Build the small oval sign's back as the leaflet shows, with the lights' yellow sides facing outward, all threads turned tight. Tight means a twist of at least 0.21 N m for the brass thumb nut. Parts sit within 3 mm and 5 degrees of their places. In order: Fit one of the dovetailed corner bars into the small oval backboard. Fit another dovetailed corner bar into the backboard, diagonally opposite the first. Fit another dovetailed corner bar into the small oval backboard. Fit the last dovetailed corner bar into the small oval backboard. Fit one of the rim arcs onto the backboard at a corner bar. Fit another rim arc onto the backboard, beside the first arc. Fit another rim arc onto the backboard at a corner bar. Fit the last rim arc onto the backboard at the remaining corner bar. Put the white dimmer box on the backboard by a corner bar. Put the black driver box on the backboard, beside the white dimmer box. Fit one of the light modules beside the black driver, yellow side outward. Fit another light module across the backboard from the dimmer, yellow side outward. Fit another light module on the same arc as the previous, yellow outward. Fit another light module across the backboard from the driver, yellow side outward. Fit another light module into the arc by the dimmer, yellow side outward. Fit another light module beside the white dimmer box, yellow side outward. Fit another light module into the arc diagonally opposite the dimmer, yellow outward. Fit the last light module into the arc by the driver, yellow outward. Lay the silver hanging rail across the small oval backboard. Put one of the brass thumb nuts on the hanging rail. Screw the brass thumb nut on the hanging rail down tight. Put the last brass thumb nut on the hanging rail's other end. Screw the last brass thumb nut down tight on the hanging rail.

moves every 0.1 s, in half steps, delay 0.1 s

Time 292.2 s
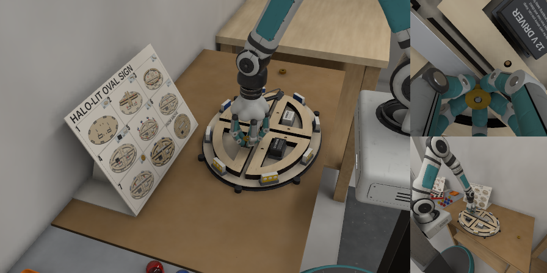C538 R530686487500600500438500422022t500480647i517493646m511515646r490516647l482495646e571534462

R503498500500606500500
R503498500500606500500
R504498501500606500500
R504498501500606500500
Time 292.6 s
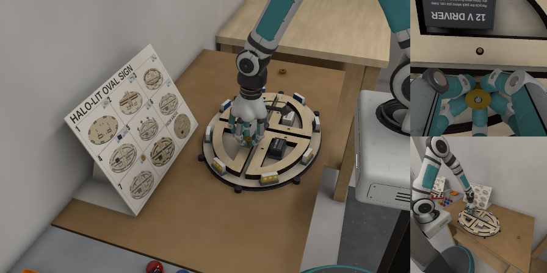C538 R530686487500600500401500489022t500480647i517493646m511515646r490516647l482495646e571534462

R503498500500606500500
R503498500500608500500r505487493
R504498501500608500500
R504498501500606500500
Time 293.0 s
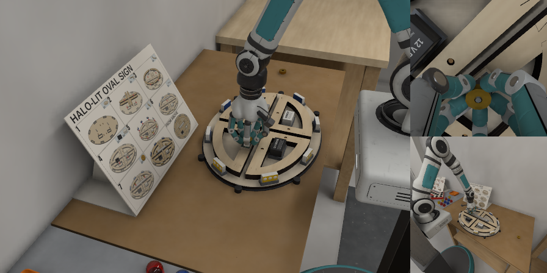C538 R530686487500600500423500564022t500480647i517493646m511515647r490516647l482495646e571534462

R503498500500606500500
R503498500500606500500
R504498501500606500500
R503498500500606500500
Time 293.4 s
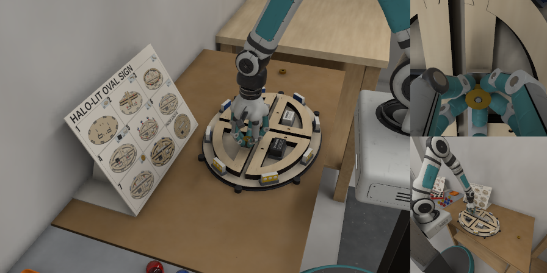C538 R530687487500600500491500600022t500480647i517493646m511515647r490516647l482495646e571534462

R503498500500608500500
R503498500500608500500
R503498500500606500500
R503498500500606500500
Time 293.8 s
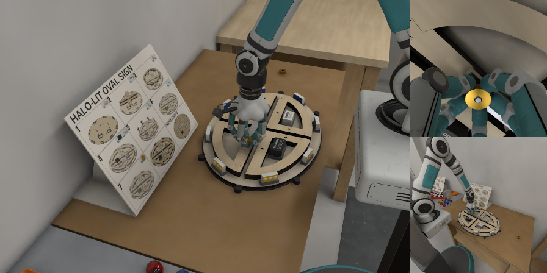C538 R530687487501600500565500576022t500480647i517493646m511515646r490516647l482495646e571534462

R503498500502606501500
R503498500502606501500
R503498500500606500500
R503498500500606500500i489507494m492490494r505487493l510502495
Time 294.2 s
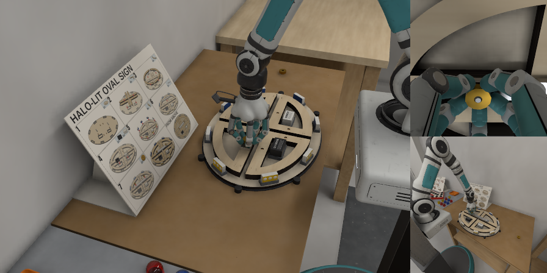C538 R530687487500600500600500508022t500480647i517493646m511515646r490516647l482495646e571534462

R503498500500588500500
R501498498500546500500
hold
hold
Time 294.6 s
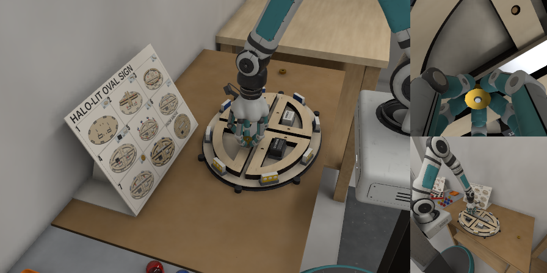C538 R530687487500600500595500468022t500480647i517494647m510515647r489515647l482494646e571534462

Rt500508496i491505495m494492495r505489494l508503496
R503498500500498500500t500503498i497502498m498497498r502496498l503501498
R503498500500494500500t500499500i501500500m501500500r500501500l499500500
R503498500500482500500
R501498498499448502500t500499500i501500500m501501500r500501500
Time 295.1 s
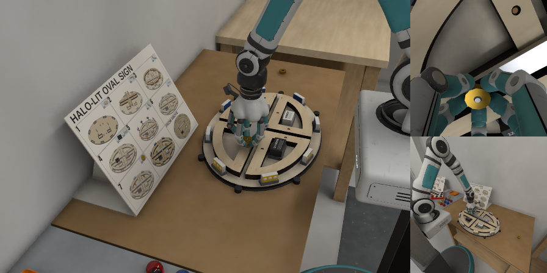C538 R530687487501600500596499471024t500479647i518493647m511516647r489516647l480494646e571534462

R501500498499412502500r499501500l499500500
R502500501500396500500t500498500i502498500m502502500r498502500l497499500
R502500501500392500500t500496500i505497500m504504500r496504500l495498500
R501500498500392500500t500497500l496499500
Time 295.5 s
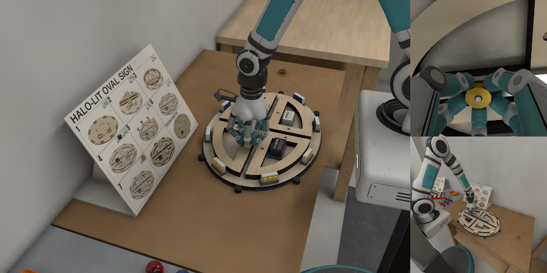C538 R530687487501600500594500534028t500477647i521494647m512518647r488518647l479493646e571534462

R503498500500392500500m503503500l498499500
R504500498500392500500i501500500
R502498501499392502500
R502498501500392500500
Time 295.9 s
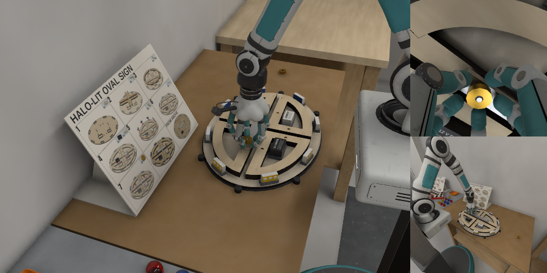C538 R530687487500600500540500592035t500474647i525492647m515521647r485520647l476492647e571534462

R500498503500394500500
R499498502500392500500r504501499
R497498503499392502500r509505499
R497498503500392503500i495497499r512509500
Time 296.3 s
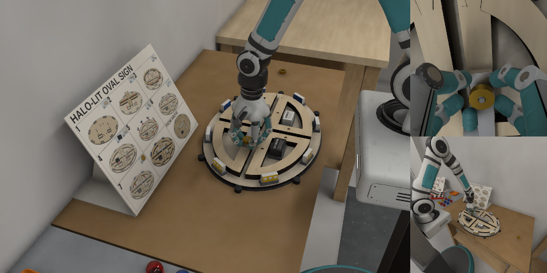C538 R531687487501600500463500593036t500474647i530498648m515521647r475512646l476492647e571534462

R503500500500390500500i495497498r506505500
R507500495501390498500i493492498r500501500
R510498495500392497500i492487499
R508498497498392499500i494486499
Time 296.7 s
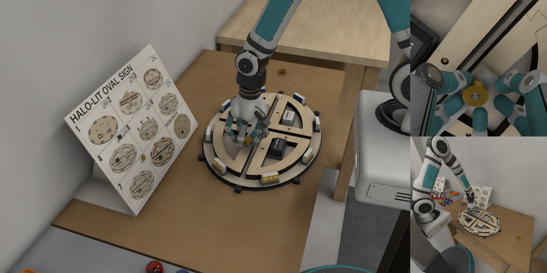C538 R530687487500600500407500538035t500474647i525496646m515521647r486521646l476492646e571534462

R502498501500392500500i500498500
R500500503500392500500i502502501
R500500500500392500500
R503498500500392500500
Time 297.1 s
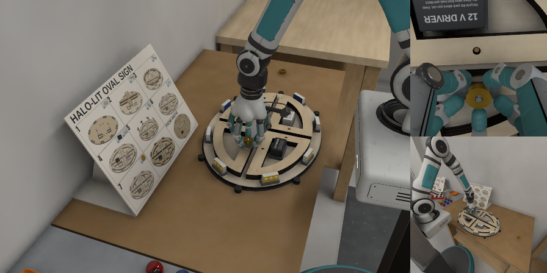C538 R530687487500600500409500460035t500474647i523491646m515521647r486521646l476492646e571534462

R503498500500392500500
R496498505502396501500
R488498508500430503500
R484500510t500503498l504505500
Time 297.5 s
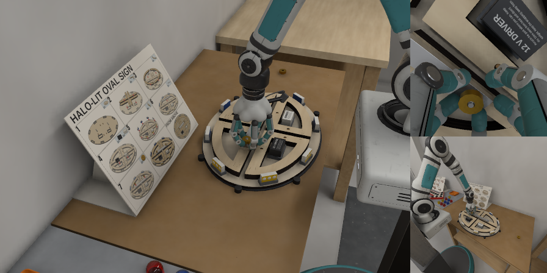C538 R533686486501600499460500408036t500473648i524492647m515521647r485521646l471487647e571534462

Rl507507499
R478500510503494503500l508508499
Rl505505499
Rt500500501i498501500m499499500l502501500
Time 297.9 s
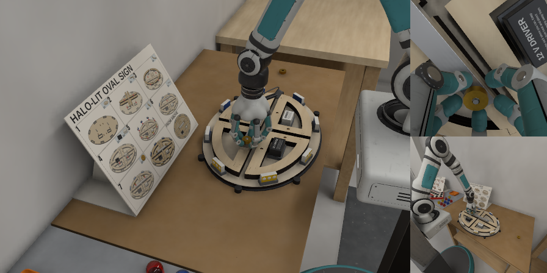C538 R530687487500600500465500406034t500476646i524492647m515521647r485521646l476493647e571534462

R504498498t500503501i495502500m497496500r502496500l503500500
Rl505500500
R500498500500502500500t500505500i495502500m497496500l505501500
R500500500500504500500t500505500i495502500m497496500r502496500l501500500
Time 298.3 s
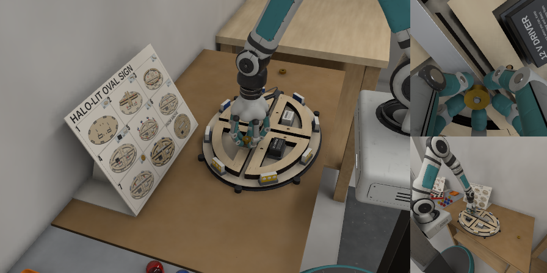C538 R530687487500600500466500406028t500478647i520494647m513518647r487519646l479494647e571534462

R501500498500516500500t500501500i495502500m497496500r502496500
R501500498500532500500i499500499m497496499r503496500
R503500500500560500500t500506497i492503495m496495496r503495497l509502496
R503500500500586500500t500512494i485506491m492489492r508489492l517505492
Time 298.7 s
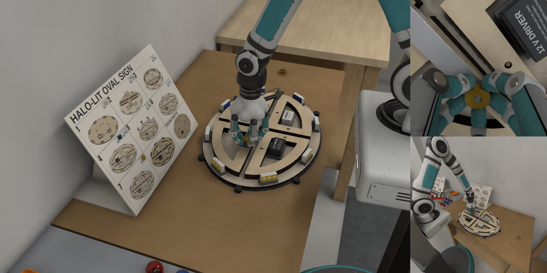C538 R530686487500600500450500413024t500479647i518493648m511515647r488516647l479494647e571534462

R503500500500600500500t500517490i478508486m488484487r511483487l523507486
R503498500500602500500t500516491i479508487m488484488l522506487
R503498500500600500500t500515492
R503498500500600500500i481508488l521504488
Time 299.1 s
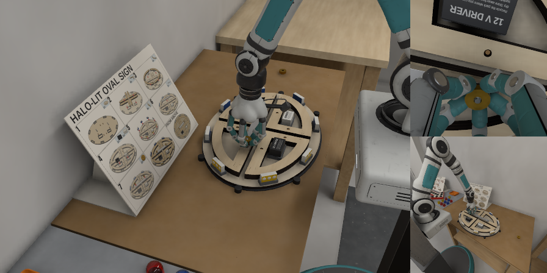C538 R530687487500600500405500469021t500482646i516494646m510514646r490517646l481495646e570534462

R503498500500602500500r509482489
R503498500499602502500
R503498500499602502500
R504498501500602500500
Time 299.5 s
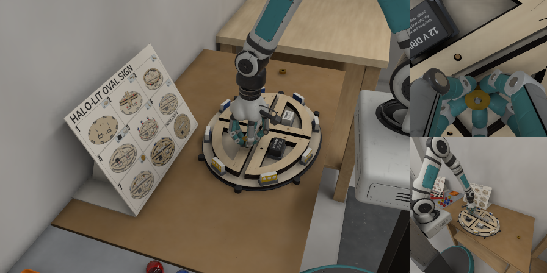C538 R529687487500600500409500542021t500482646i516494646m510515646r490517646l481495646e571534462

R504498501500602500500i481509488r509481488
R504498501500600500500
R506498500500600500500
R504498498500600500500
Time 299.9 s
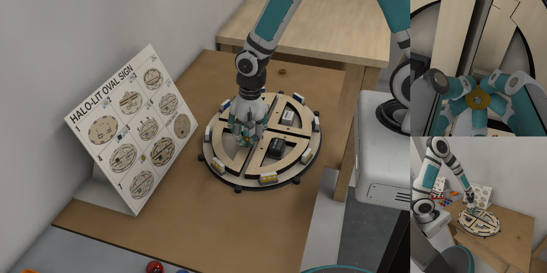C538 R529687487500600500462500593021t500482646i516494646m510515646r489517646l482495646e570534462

R506498500500586500500
R506498500500568500500r508480487l522503487
R504498498500558500500
R504498498500556500500
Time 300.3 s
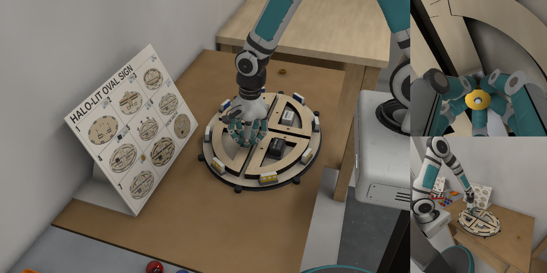C538 R529687487500600500521500598021t500482646i516494646m510514646r489516646l482495646e571534462

R504498498500556500500i482511488l522503488
R504498498500556500500
R504498498500556500500
R504498498500558500500
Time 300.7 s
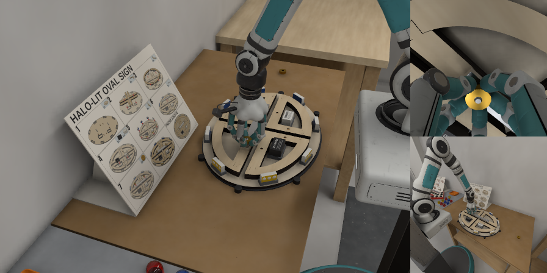C538 R529687487500600500558500581021t500482646i517493647m512514646r490516646l482496646e571534462

R504498498500558500500i481513487m485486488r507480488l522499488
R504498498500556500500
R503498500500556500500i481516486m483487488r507482489l521496488
R503498500498558499500
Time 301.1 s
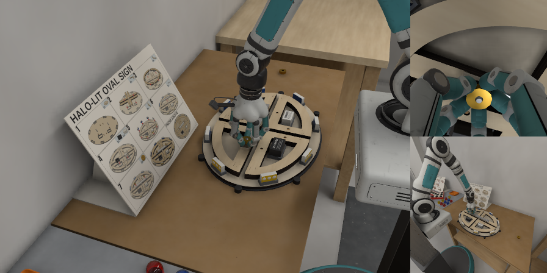C538 R530687487500600500586500551020t500482646i517492647m514512646r490515645l482497646e571534462

R503498500498558499500i481517486m481488488l522495488
R503498500500556500500m481489488l522494488
R504498498500544500500i481518486m479490488l523491488
R504498498500530500500i482521486r505481490l523489488
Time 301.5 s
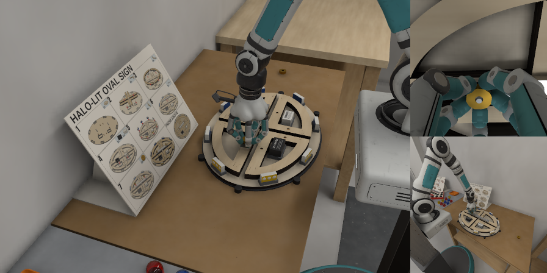C538 R529687487500600500599500514020t500482646i517489647m515511646r491516645l482499646e571534462

R503498500500498500500i483523486m477492488r503481490
hold
Ri482523485m476492487l523489488
hold
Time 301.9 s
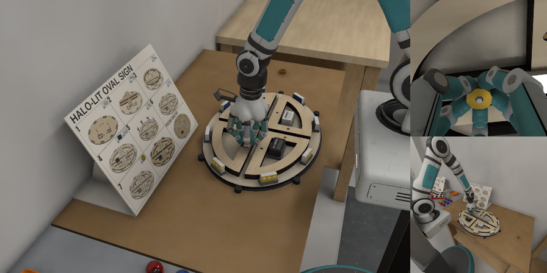C538 R529687487499600500599501513020t500482646i516489647m514512646r491515645l482498646e571534462

Rm476492488r504481490
Rt500512494i482516487m482490489r504484491l521496489
Rt500505498i493508496m492496497r501493497l508498497
R503498500500502500500t500499500i501500500m500501500r500501500l500499500
Rm500501500l499499500
Ri501500500r499500500
R502496501t500500499m499502500r499500500l499499500
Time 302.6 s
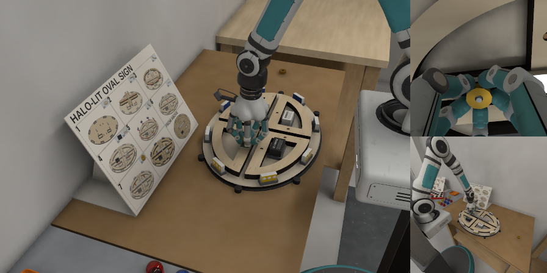C538 R530687487499600500599501513024t500480647i518488647m516512646r490517645l480499646e571534462

R502494501500502500500t500498500i502500500m500503500r498501500l498498500
R503476505500500500500t500494499i507500499m502507500r495505500l494496500
R507456514500494500500t500492500i509501499m502509500r494506501l493494500
R517456544500482500500t500494500i507502499m501507500l495495500
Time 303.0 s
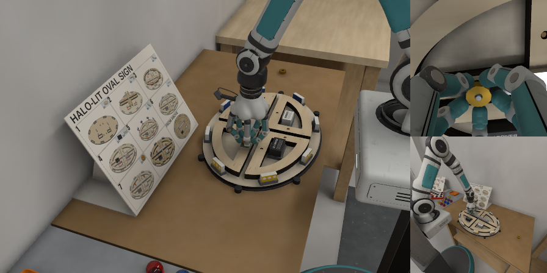C538 R530683488499600500599501513031t500476646i522488647m517516646r487519645l477496646e574531460

R531470580500470500500i504502500
R539486605500460500500m499502500
R542494613500450500500l500499500
R545498613501444498500i500501500
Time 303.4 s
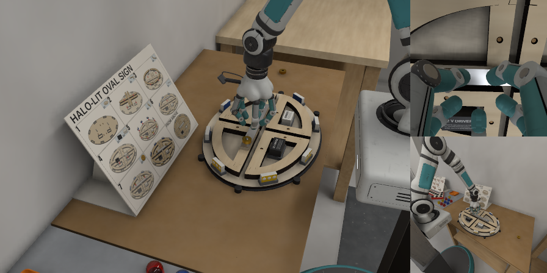C538 R536678505499600500593501537040t500472646i527491646m517522646r484523646l473492646e580532468

R545498610501440498500
R543498609501436498500
R542498608503432500500
R540500606503432500500
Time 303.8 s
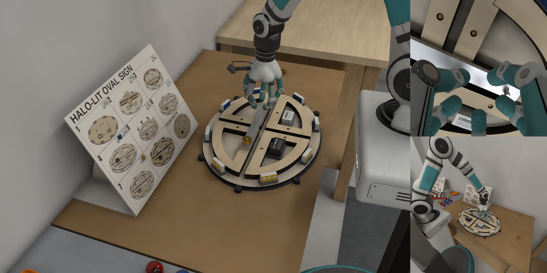C538 R545678529500600499567501574040t500472646i527491646m516522646r484523646l473492646e583536479

R541500605501430498500
R541498605501430498500
R540498603503430500500
R540498603503430500500
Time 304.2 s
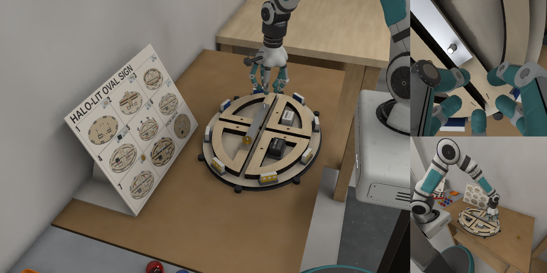C538 R554678553500600499521501598040t500472646i527491646m516522646r484523646l473492646e586543491

R540498603501430498500
R540498606500432500500
R540498606502434501500
R542498608503436500500
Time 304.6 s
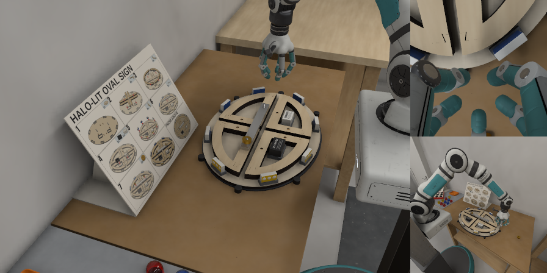C538 R562678576500600499470501595040t500472646i527491646m516522646r484523646l473492646e590553502

R542498608503438500500
R541506605501446498500
R538516597501452498500
R531530577503462500500
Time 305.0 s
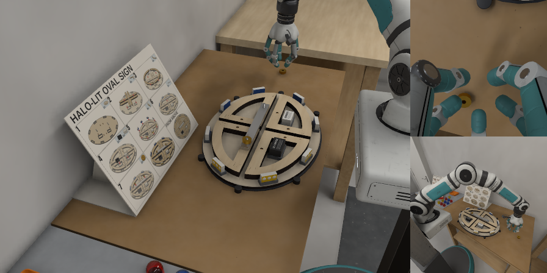C538 R571679599500600499433501574040t500472646i527491646m516522646r484523646l473492646e593570514

R522542557502470501500
R512544532502480501500
R507540514503488500500
R503522503
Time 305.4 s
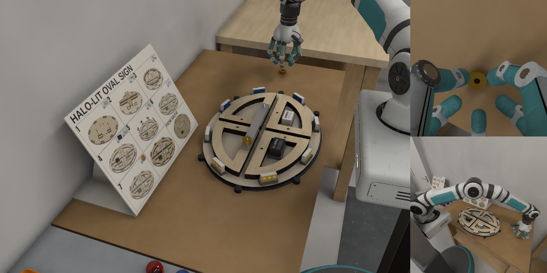C538 R575688610500600499419500559040t500472646i527491646m516522646r484523646l473492646e595584520

R501508498
hold
hold
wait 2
R501496496
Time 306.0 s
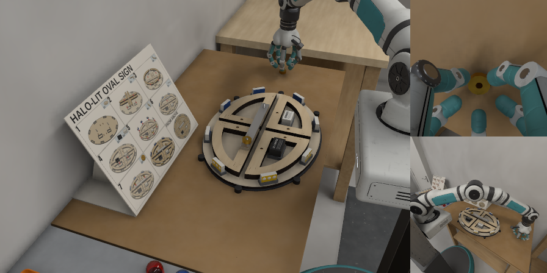C538 R575691610500600500419500558040t500472646i527491646m516522646r484523646l473492646e595585520

hold
hold
hold
R500506497500498500500
R498514496500496500500
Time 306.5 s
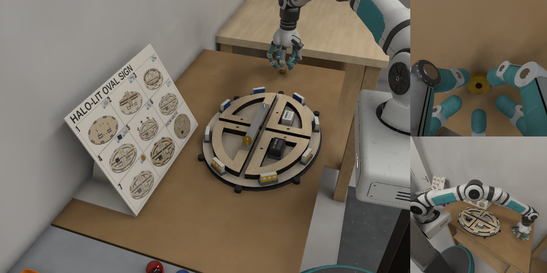C538 R575691610500600500419500558040t500472646i527491646m516522646r484523646l473492646e595585520

R501520496
R503520497
R501516498
R501510498
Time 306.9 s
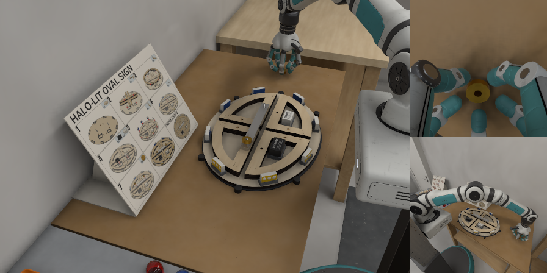C538 R575695610500600500418500557040t500472646i527491646m516522646r484523646l473492646e594588521

hold
hold
hold
R500498497t500501500i499500500r501499500l501500500
Rt500505500i496501500m498497500r502496500l504501500
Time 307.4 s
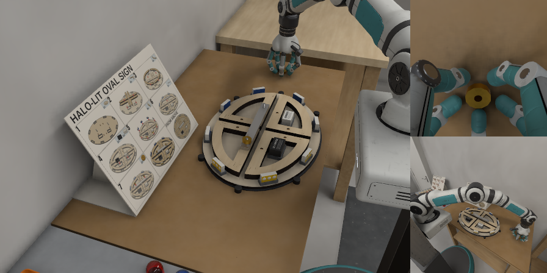C538 R575696610500600500418500557040t500472646i527491646m516522646r484523646l473492646e594588521

hold
Rt500505500i496501500m498497500r503496500l504501500
Rt500505500i496501500m497497500r503496500l504501500
Rt500505500i496501500m497497500r503496500l504501500
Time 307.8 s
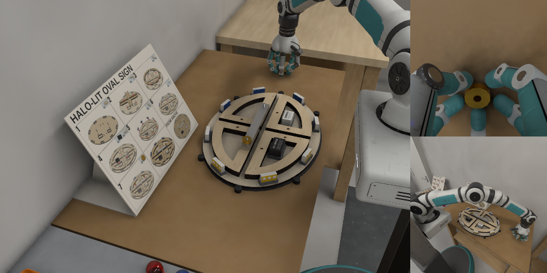C538 R575696610500600500418500557031t500477646i523492646m515520646r486519647l477493646e594588521

Rt500505500i496502500m497497500r503496500l504501500
Rt500501500i496502500m498496500r503496500l504501500
Rt500499499i496502500m498496500r500500499l504502500
Rt500499499i499500500m498496500r500500499l499500500
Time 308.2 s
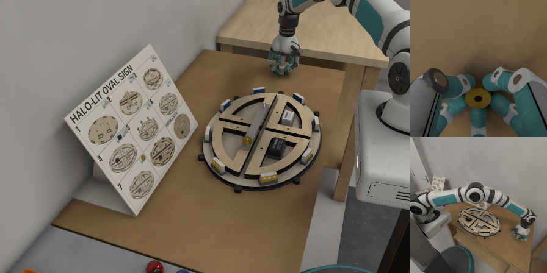C538 R575696610500600500418500557024t500480647i520494647m512516647r488517648l481494647e594588521

Rt500503499i497501498m499498499r503496498l503501498
Rt500508497i491503495m495494495r507490495l509503495
Rt500509496i488504494m494492494r508488494l512504494
hold
hold
